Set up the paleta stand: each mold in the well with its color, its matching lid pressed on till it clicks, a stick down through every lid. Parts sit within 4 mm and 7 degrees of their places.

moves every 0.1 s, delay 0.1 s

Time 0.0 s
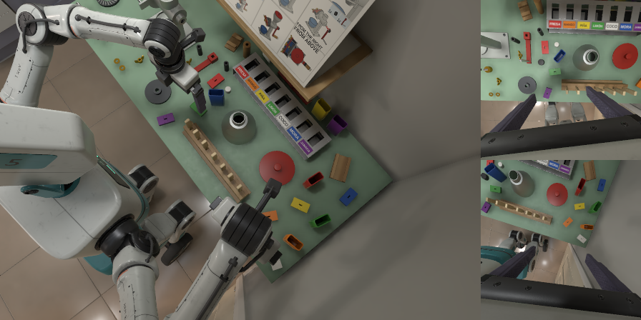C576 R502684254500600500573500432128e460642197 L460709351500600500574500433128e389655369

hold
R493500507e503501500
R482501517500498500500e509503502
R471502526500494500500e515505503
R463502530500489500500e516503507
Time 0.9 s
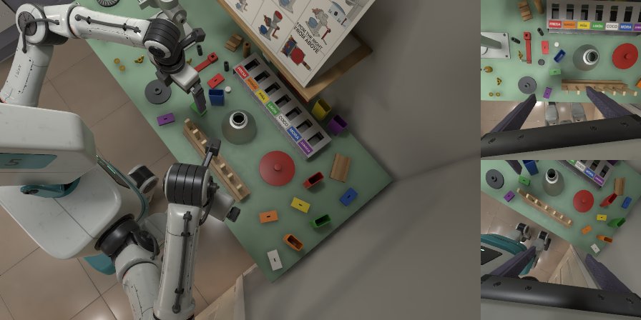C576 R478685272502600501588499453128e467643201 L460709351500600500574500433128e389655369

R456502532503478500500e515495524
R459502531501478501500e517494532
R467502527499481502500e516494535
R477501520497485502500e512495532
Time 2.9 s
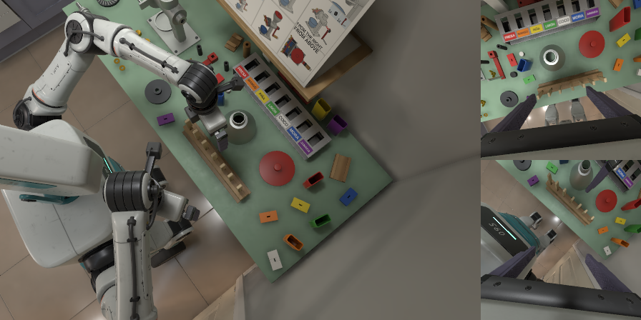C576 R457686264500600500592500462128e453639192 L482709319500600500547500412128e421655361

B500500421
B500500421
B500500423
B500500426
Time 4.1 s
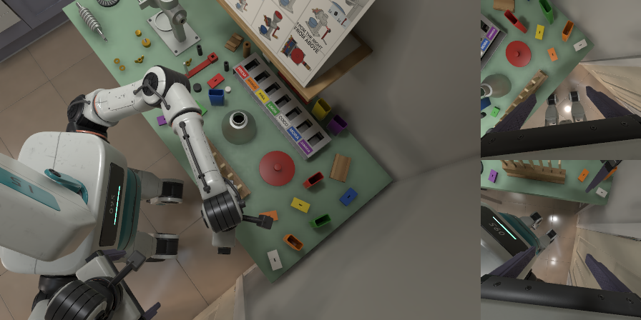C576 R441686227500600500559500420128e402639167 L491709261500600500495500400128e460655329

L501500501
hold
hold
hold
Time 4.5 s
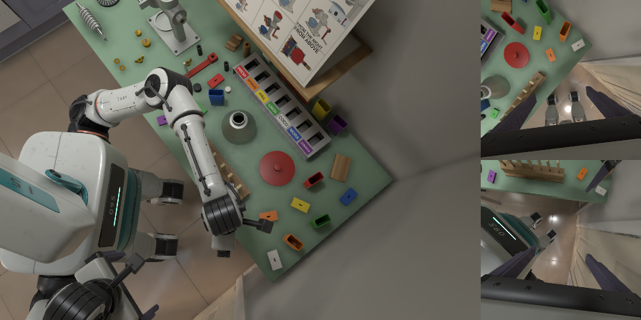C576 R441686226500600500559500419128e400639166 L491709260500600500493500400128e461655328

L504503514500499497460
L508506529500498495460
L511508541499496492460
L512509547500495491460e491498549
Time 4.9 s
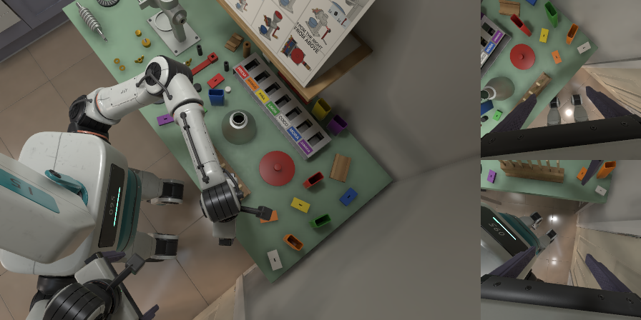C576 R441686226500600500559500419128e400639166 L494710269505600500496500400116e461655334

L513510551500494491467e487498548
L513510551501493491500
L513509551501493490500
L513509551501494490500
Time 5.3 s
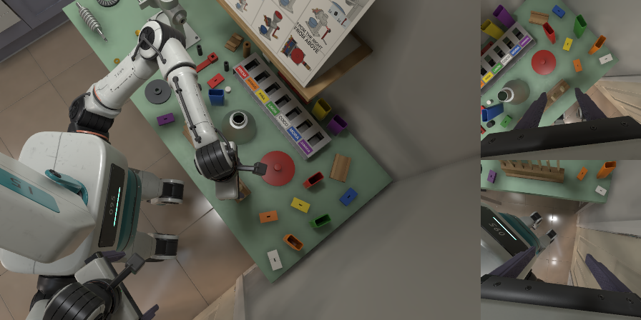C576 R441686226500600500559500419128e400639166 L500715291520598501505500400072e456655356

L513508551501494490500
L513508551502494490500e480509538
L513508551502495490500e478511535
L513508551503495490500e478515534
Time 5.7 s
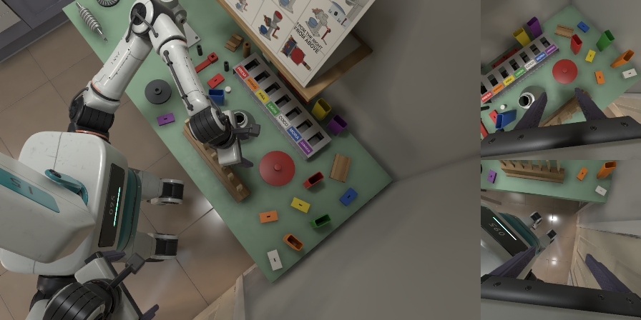C576 R441686226500600500559500419128e400639166 L506719313535594504514499401072e449659375

L513508552503495490500e478518533
L513507552503495490500e477520531
L513507552503494490500e477522529
L513508552503493490500e477524526
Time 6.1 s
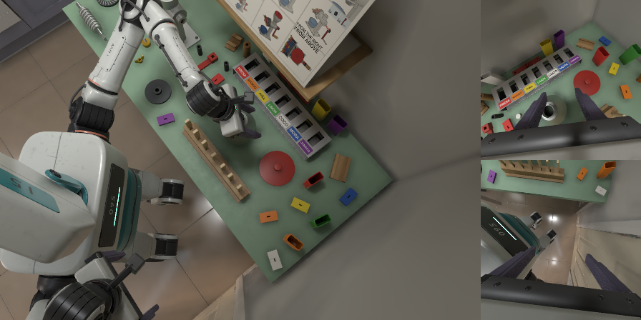C576 R441686226500600500559500419128e400639166 L512723339550586511523500403072e436670393

L512507552503493490500e477524523
L512506552503492490500e478525520
L512506552504492490500e478525518
L512507553504492490500e479526515
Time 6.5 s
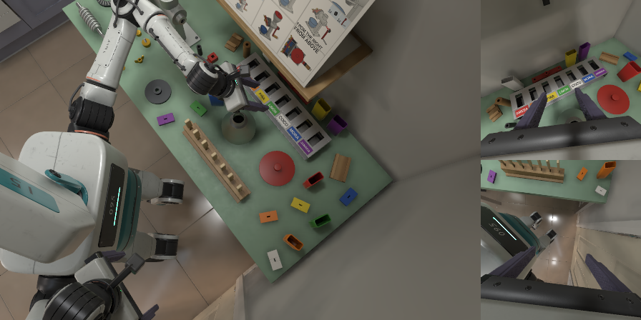C576 R441686226500600500559500419128e400639166 L517725359559578520532499405072e429678400

L513506553505492490500e480524513
L513505552505493490500e482525510
L512505552505493490500
L512505553505493491500
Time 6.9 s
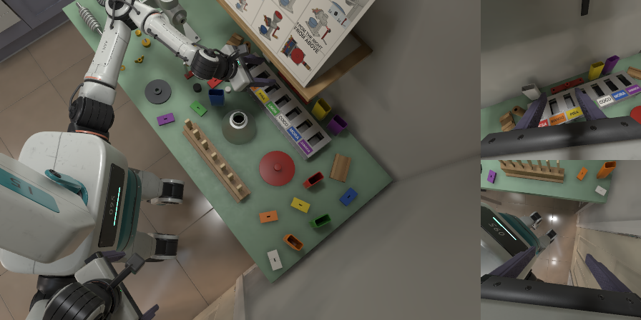C576 R441686226500600500559500419128e400639166 L523728382567567531542500409072e420689406

L512505553505494491500
L512506552505494491500
L511507549505494491500
L510507544505495492500
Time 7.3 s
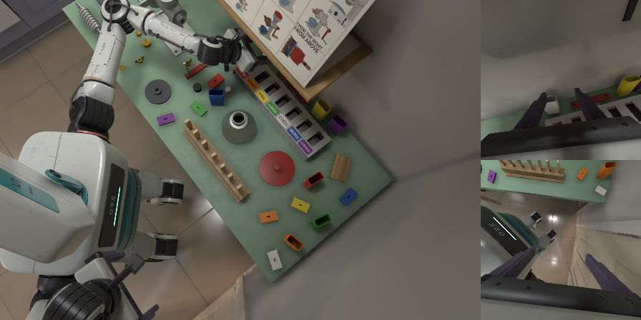C576 R441686226500600500559500419128e400639166 L529731405572555542551500414072e413697409

L507507533504496494500
L505506521502498496500
L503503509
L500501503
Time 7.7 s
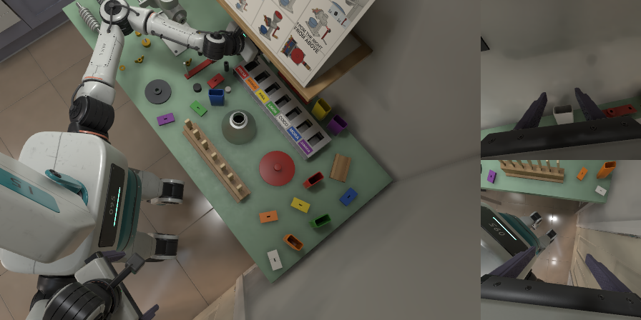C576 R441686226500600500559500419128e400639166 L532734418574547548554500416072e410700409

hold
hold
L500509498
L499518498
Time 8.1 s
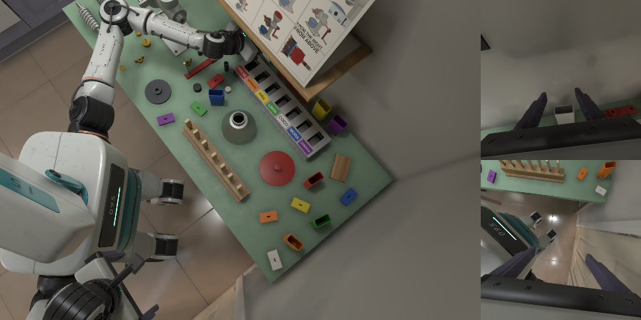C576 R441686226500600500559500419128e400639166 L532735418574547548555500416072e410700409

L498523498
L499524498500501500500
L499521499
L500514500
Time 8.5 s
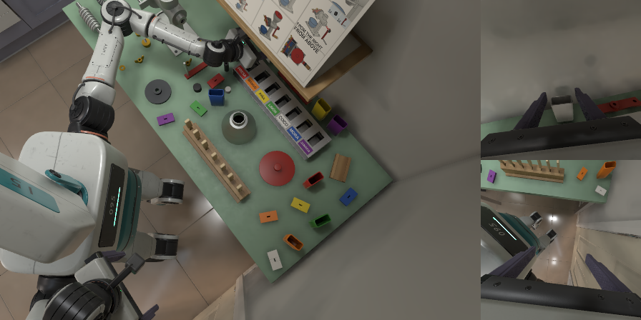C576 R441686226500600500559500419128e400639166 L531744417574547548554500416072e411701409

L500507500
L500503500500500500475
hold
L500501500
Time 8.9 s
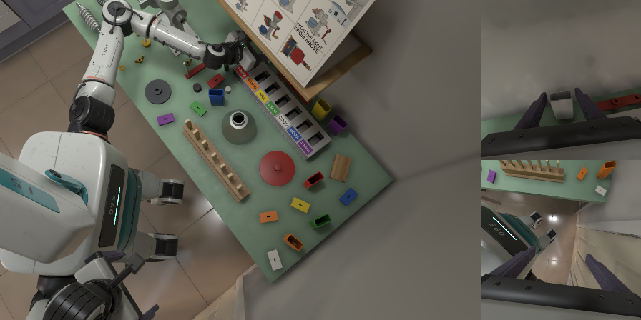C576 R441686226500600500559500419128e400639166 L531747417574547548554500416072e411701409

hold
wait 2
L500498499500500500495
L501486498500501500500
L503472494500504500500
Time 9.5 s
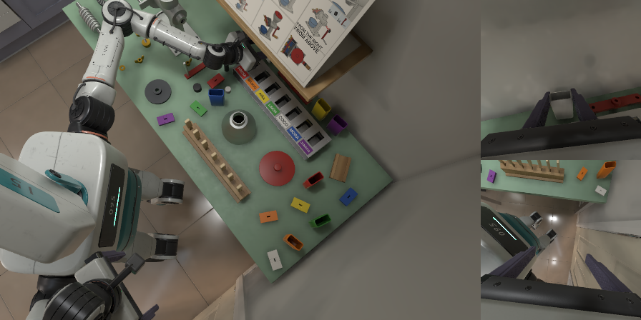C576 R441686226500600500559500419128e400639166 L531747417574547548554500416051e411701409

L508466482500514500500
L513467469501524499500
L516474460501529499500
L516483454501531499500
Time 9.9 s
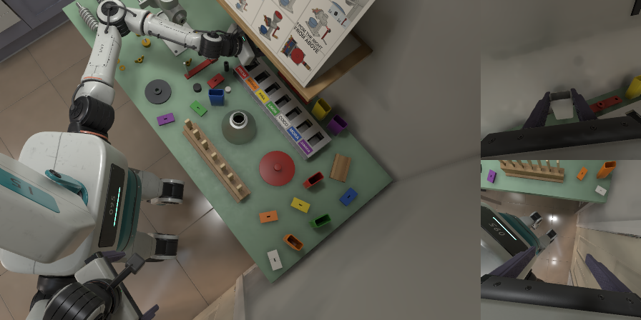C576 R441686226500600500559500419128e400639166 L534734409583547532536500407051e407702410

L514490452500532499500
L511495451500531500500
L511500448500529500500
L512504446500528501500
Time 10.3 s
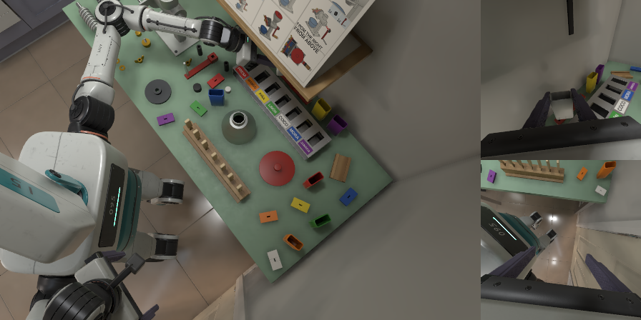C576 R441686226500600500559500419128e400639166 L540729389588546491490500400051e407702410

L512505447501528501500
L512504449501528500500
L511504452500528500500
L511502455500528501500e544500485
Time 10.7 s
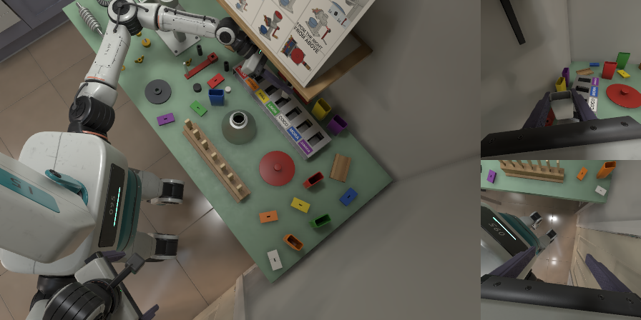C576 R441686226500600500559500419128e400639166 L545730366577547456450501413051e420697407

L509502461500525500500e541504483
L506504472500518499500
L503503485500511499500
L501502494
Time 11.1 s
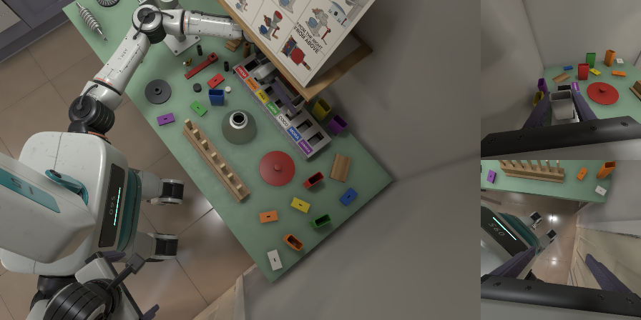C576 R441686226500600500559500419128e400639166 L550732349555547431422500438051e438698399

hold
hold
hold
hold
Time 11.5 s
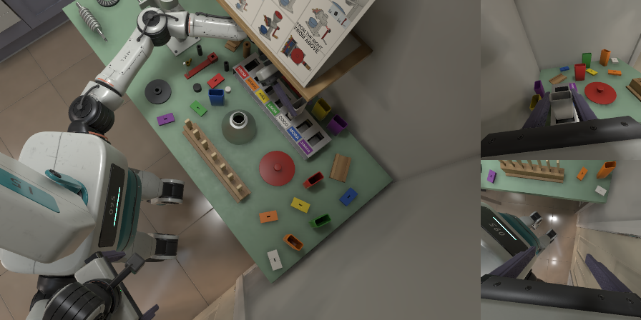C576 R441686226500600500559500419128e400639166 L550732348554547430420500440051e439698399

hold
L500500501
hold
L500500501
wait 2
L500498501
L499497502499500501500
L499497501
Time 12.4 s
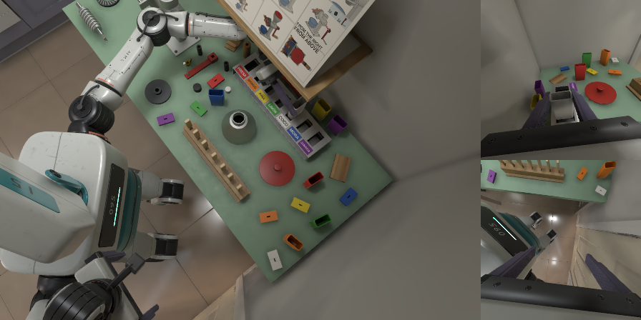C576 R441686226500600500559500419128e400639166 L550732349554547430420500439051e439698399

hold
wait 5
L500500499
hold
hold
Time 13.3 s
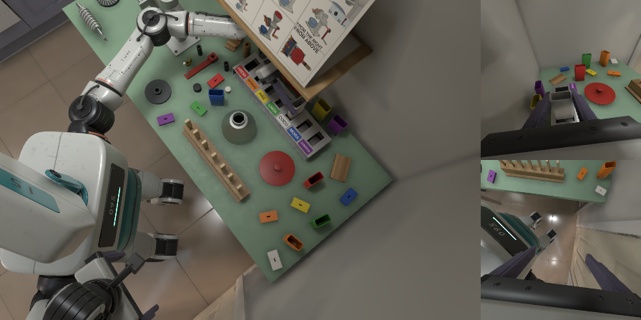C576 R441686226500600500559500419128e400639166 L549731349553547430420499439051e439698399

hold
L501502498
L502504497
L501506498
L500507500
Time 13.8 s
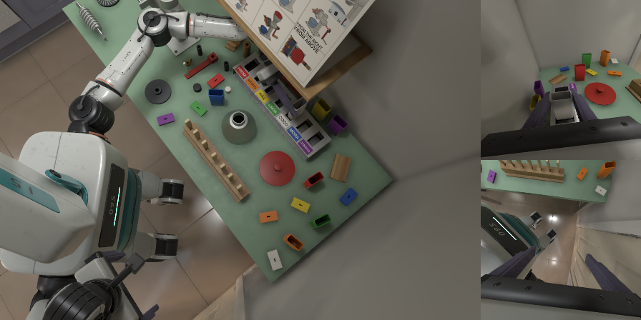C576 R441686226500600500559500419128e400639166 L550733348553547430420499439051e439698399

L500504500500500499500
L500503500
hold
hold
L500499500
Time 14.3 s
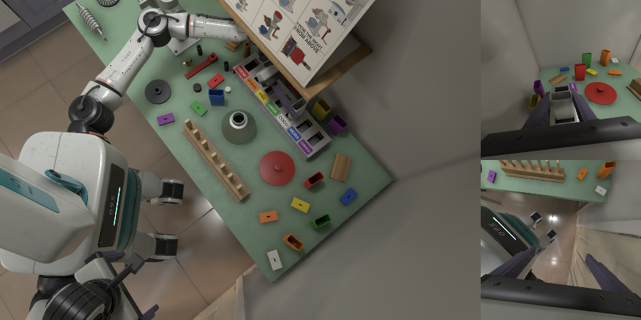C576 R441686226500600500559500419128e400639166 L550733348554546429420500439051e439699399

L500496500
L500494500
L500494500
L500496500
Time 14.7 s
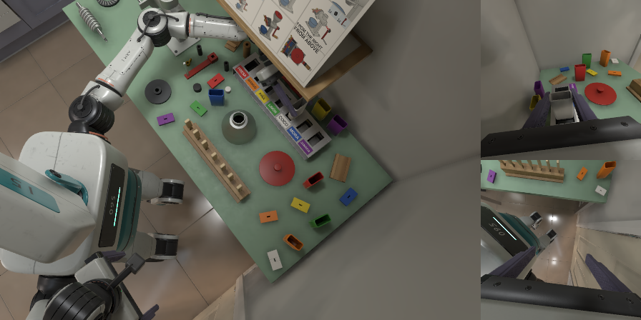C576 R441686226500600500559500419128e400639166 L550732348554547430420500439051e439698399

hold
hold
hold
L498500502
L497500504
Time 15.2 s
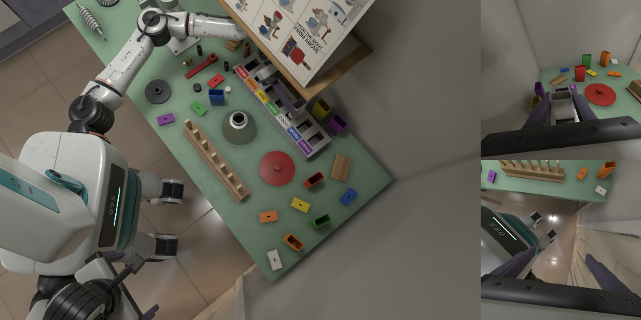C576 R441686226500600500559500419128e400639166 L550731348553547430420500440051e439698399

L498500504
hold
L500500500
hold
hold
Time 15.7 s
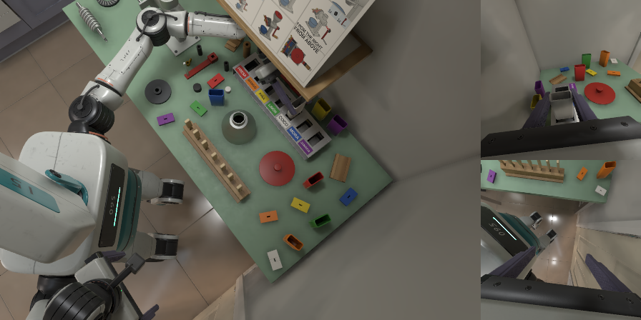C576 R441686226500600500559500419128e400639166 L549731349553547429420500440051e438698399

L502500498
L503500496
hold
L501500499
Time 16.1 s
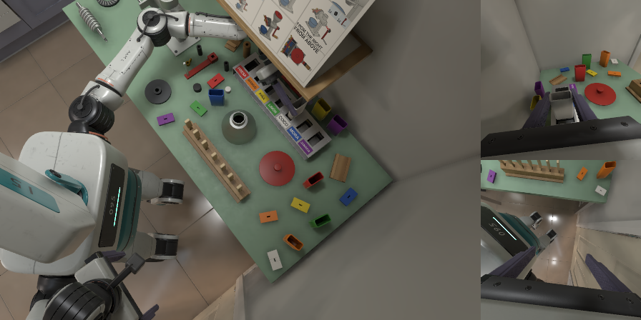C576 R441686226500600500559500419128e400639166 L550731348553547430420500439051e439698399

hold
hold
L498500502
L497500504
L497500503
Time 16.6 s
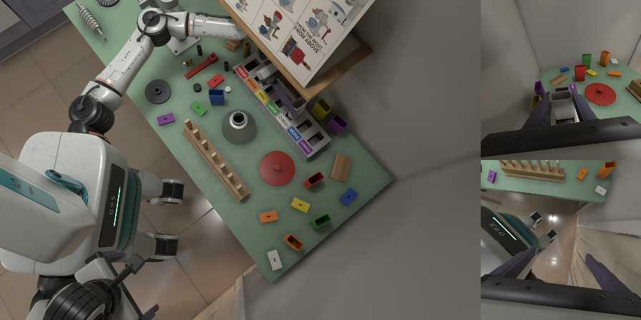C576 R441686226500600500559500419128e400639166 L549731348554547430420500439051e439698399

L499500501
hold
hold
L500502500
L500504501
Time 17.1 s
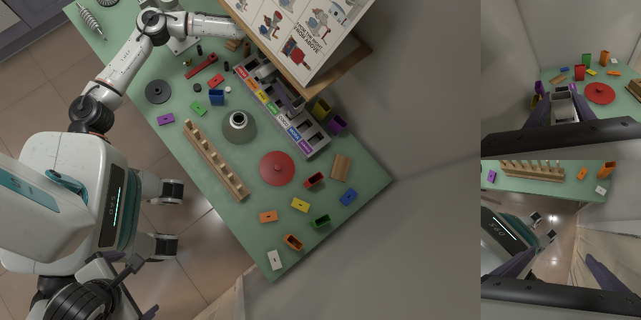C576 R441686226500600500559500419128e400639166 L549731349553547430420500440051e438698399

L500506501
L500506500
L500504500
hold
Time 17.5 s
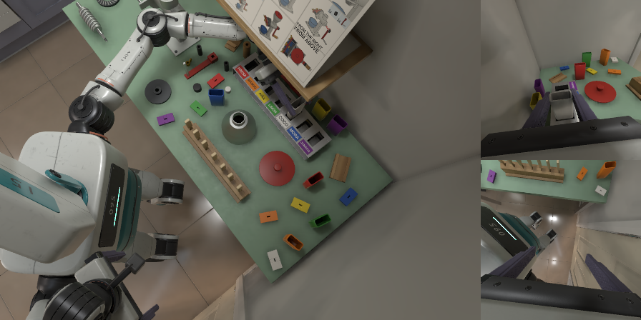C576 R441686226500600500559500419128e400639166 L549734349554547430420500439051e438699399

L500500500
hold
L500501500
L500505500
L500510500
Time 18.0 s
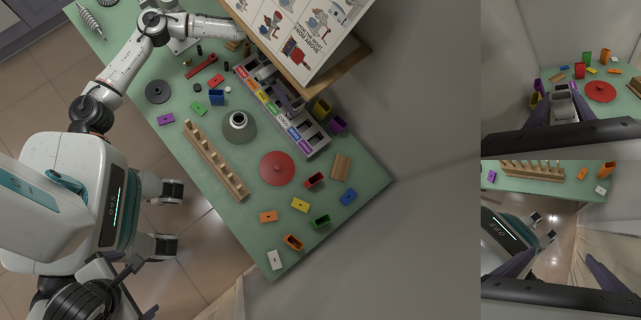C576 R441686226500600500559500419128e400639166 L549734349554547430420500439051e438700399

Re501500500 L500513500e501510499
L500515500e501510500
L500515500e501508499
L500513500e502509499
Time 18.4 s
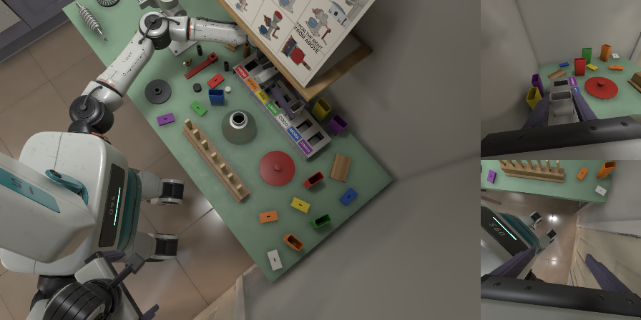C576 R441686226500600500559500419128e400639166 L549741349553547429420500440051e438703399

L500511500501500500500
L500508500
L500505500
L499504500
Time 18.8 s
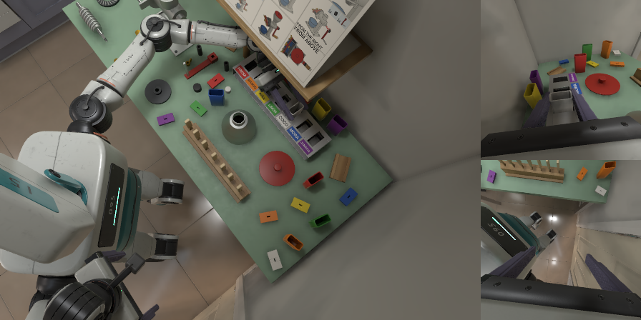C576 R441686226500600500559500419128e400638166 L549745349553547430420500440051e438705399

hold
hold
L500501500500501501515
hold
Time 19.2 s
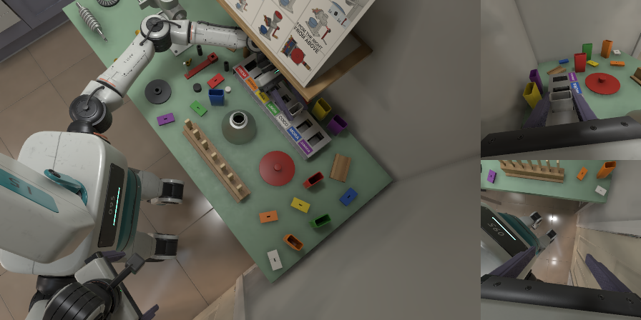C576 R441686226500600500559500419128e400638166 L549745349553547430420500440051e438706399

L500501500500500500500
hold
hold
hold
L501492500
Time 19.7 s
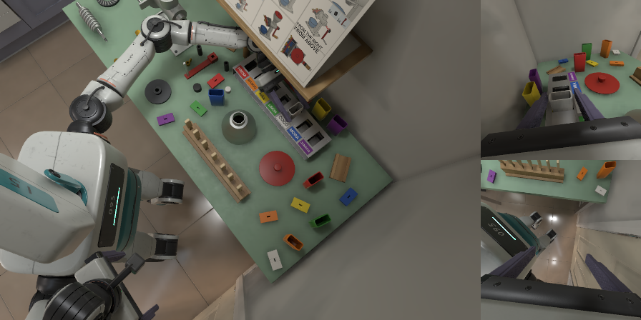C576 R441686226500600500559500419128e400638166 L549745349553547429420500440066e439706399

L501478500
L501472500500498500500
L504476500501494500500
L511485501501486501500
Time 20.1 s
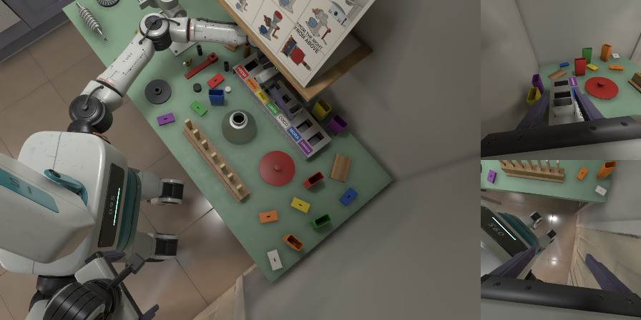C576 R441686226500600500559500419128e400638166 L549738349554547430421500439066e438703399

L519495502501476501500
Re500501500 L520499501501474501500e495485503
L517499500500479500500e500483499
L515499500500482500500
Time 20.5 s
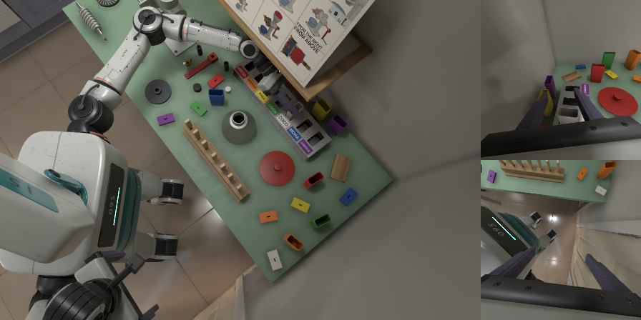C576 R441686226500600500559500419128e400639166 L556734350571549450442501418066e435699401

L513501499500483500500
L513500498500484500497e510489493
L514500499499483500500e513498492
L515499499499482500500e517505490
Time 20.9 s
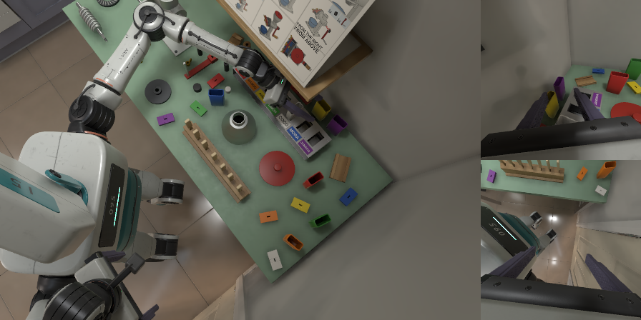C576 R441686226500600500559500419128e400639166 L562734349582549470465501407066e438692398

L516498499500482500500e521509487
L518498499500478500500e527508481
L522497499500471499500
L525495498500466498500
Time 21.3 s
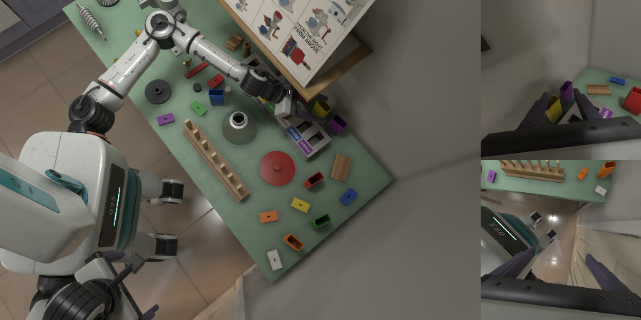C576 R441686226500600500559500419128e400639166 L569734348587550494493500400063e447695392

L525495496500465498500
L523496496500468499500
L520498497501472499500e536500433
L517499497501475499500e528499430
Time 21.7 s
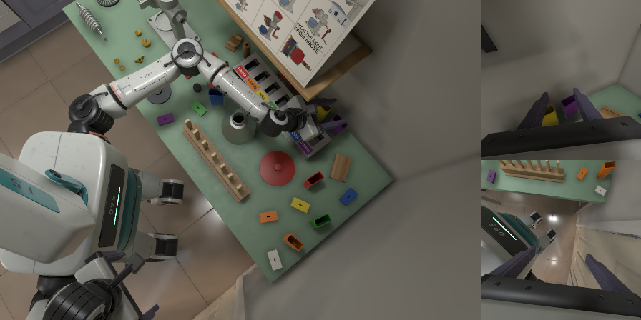C576 R441686226500600500559500419128e400639166 L581732346578548540545500411063e470696362

L513502497500480500500e520503435
L510504497500485500500
L505503499500492500500
hold
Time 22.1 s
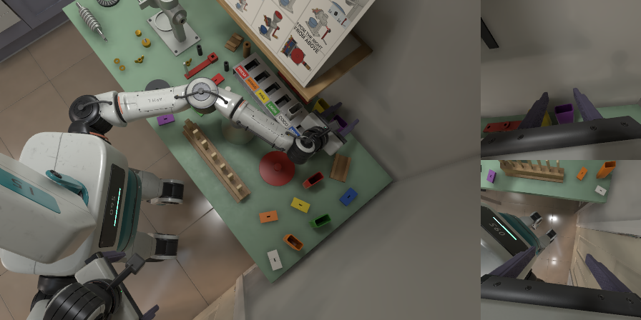C576 R441686226500600500559500419128e400639166 L586733345565547560568500427063e476698338

L501500502
L501500501
hold
L500501500
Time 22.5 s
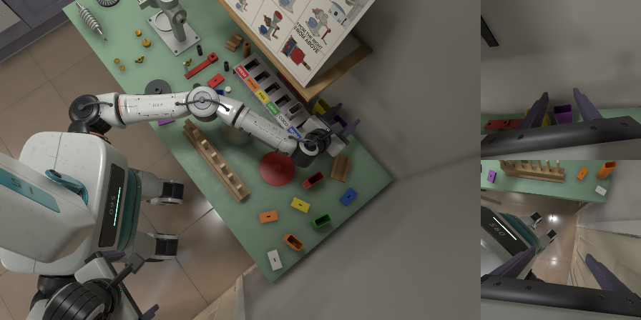C576 R441686226500600500559500419128e400639166 L586733345564547560568500427063e476698338

L501508501
L502518502
L502525502
L501527503500499500500
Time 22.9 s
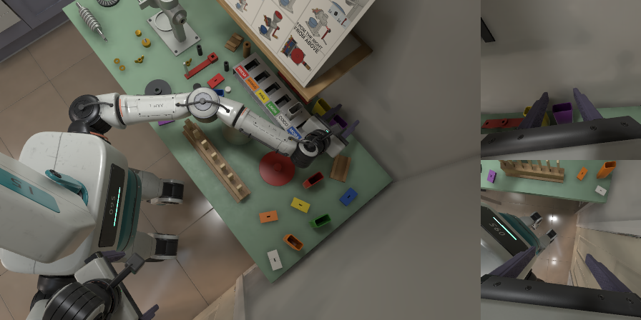C576 R441686226500600500559500419128e400639166 L587737345564547560568500427063e476700338

L501522502
L501515500
L500508499
L500503500500500499483
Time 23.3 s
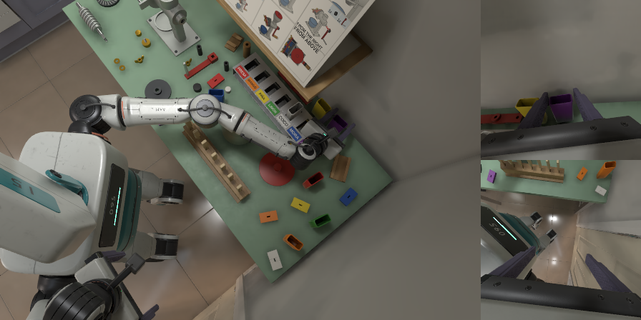C576 R441686226500600500559500419128e400639166 L587747346564547561569500428063e476705335

L500501500
hold
hold
L500499500
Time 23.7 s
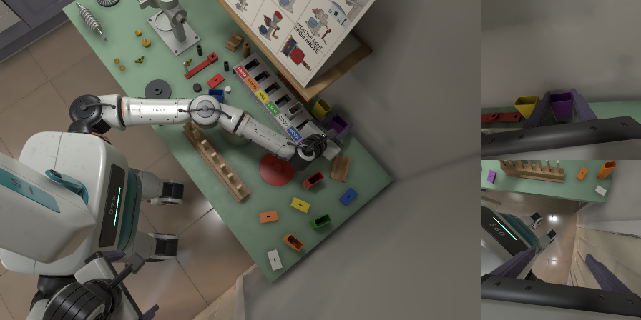C576 R441686226500600500559500419128e400639166 L587747346564547561569500428051e476706336

L500488500500502501500
L500476499500505500500
L499471498500512500500
L499474498500519500500e489480554
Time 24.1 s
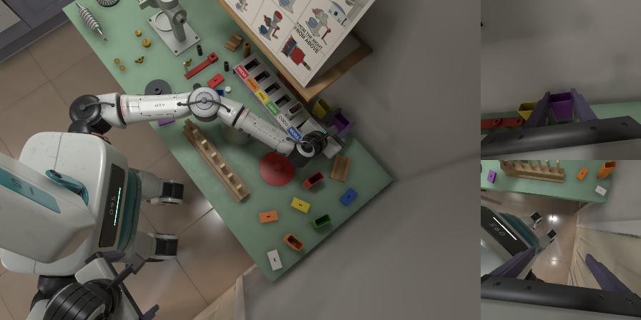C576 R441686226500600500559500419128e400639166 L587739345569547555562500421052e475701345

L498479497500525500500e482481560
L496485494500529501500
L495490492500531501500
L494491491500531500500
